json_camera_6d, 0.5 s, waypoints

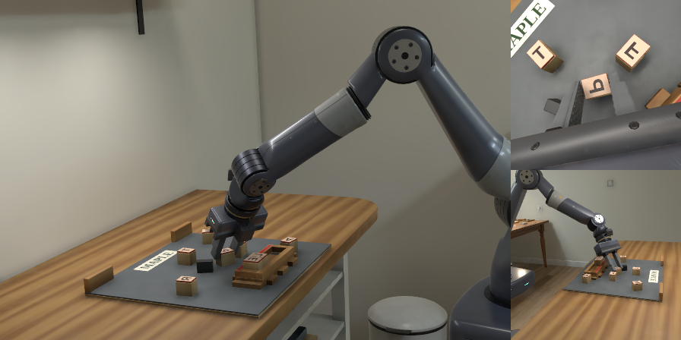R -62 164 1438, -26 71 65, 84 -16 51, 33. Camera 485, -5 -98 -20
{"arm": {"position": [-0.062, 0.164, 1.438], "rotation": [-0.469, -0.682, 0.561, 0.843, -0.157, 0.515], "gripper": 0.033}}

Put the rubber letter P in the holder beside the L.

{"arm": {"position": [-0.062, 0.156, 1.436], "rotation": [-0.469, -0.682, 0.561, 0.843, -0.157, 0.515], "gripper": 0.020}}
